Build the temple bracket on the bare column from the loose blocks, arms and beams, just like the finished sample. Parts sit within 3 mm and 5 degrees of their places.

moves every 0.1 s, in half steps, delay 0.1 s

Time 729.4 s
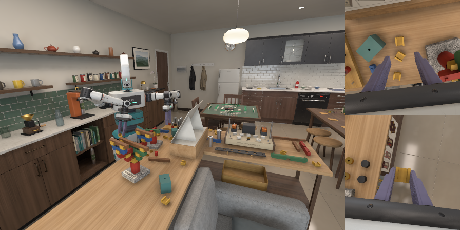C516 R394631568486591462406500535033e342542560 L495629613499600500458500409058e514571685

L508582501e502528506
L501564501500502500500
R500500500 L500540500500502500500
L500522500
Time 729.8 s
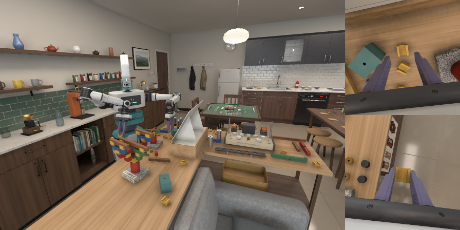C516 R394631568486591462406500535033e343542560 L497645613500600501456500410058e515576686

L499510499
hold
L500500500
hold
L500502500
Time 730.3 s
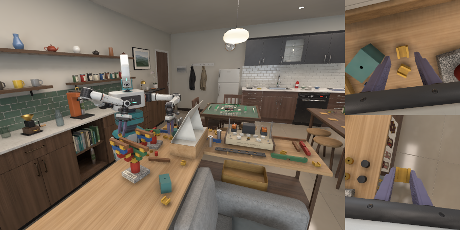C516 R394631568486591462406500535033e343542560 L497647613500600500456500410058e515577686

L500512500
L500524500
L500542500
L500554500
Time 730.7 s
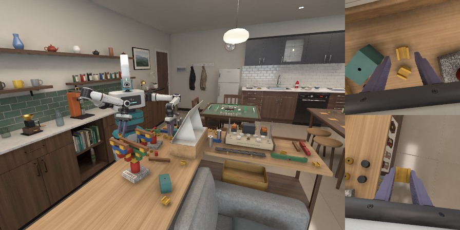C516 R394631568486591462406500535033e343542560 L497653613500600500456500410058e514579685

L500548500
L500538500
L500524500
L500514500
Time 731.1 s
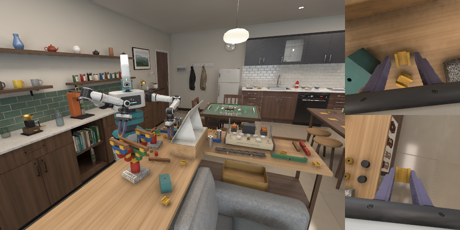C516 R394631568486591462406500535033e343542560 L497661613500600500455500410058e514583685

hold
hold
L500500500500500500463
hold
hold
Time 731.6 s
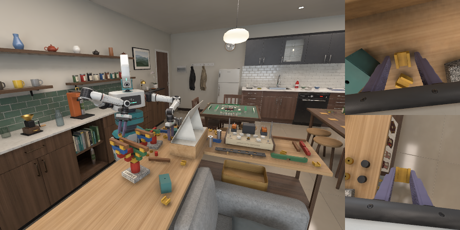C516 R394631568486591462406500535033e343542560 L497662613500600500456500410058e514583685

hold
hold
hold
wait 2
R508484501 L500486500
